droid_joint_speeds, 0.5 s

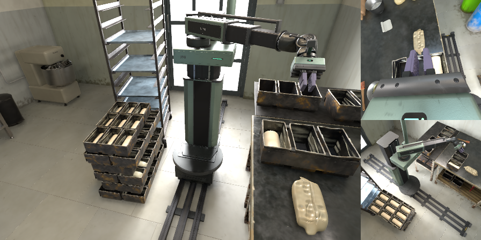R joints -52 116 116 -52 -59 -112, 594 498 1180, 85 0 -52, -1 -100 0, 14. Torso joints 805. Camera 1349 276 1484, -80 -25 -54, -28 96 -3

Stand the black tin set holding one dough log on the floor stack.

[-0.03, 0.006, 0.006, 0.00, -0.01, -0.01, 0.85, 0.000]
